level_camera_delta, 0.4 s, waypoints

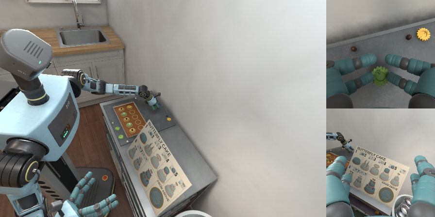R -127 588 177, 63 7 78, 76 -26 -59, 112, tips 19 -66 131, 19 66 131, -19 66 131, -19 -66 131. L 84 928 932, 57 81 15, 25 0 -97, 11, tips 19 14 107, 19 -14 108, -19 -19 110, -19 19 110. Base. Camera 988, 10 71 70, 99 -14 0

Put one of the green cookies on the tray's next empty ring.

R500500500500500500500 L359502469499509500499t500500500i500500500m500505497r500495497 B500500500
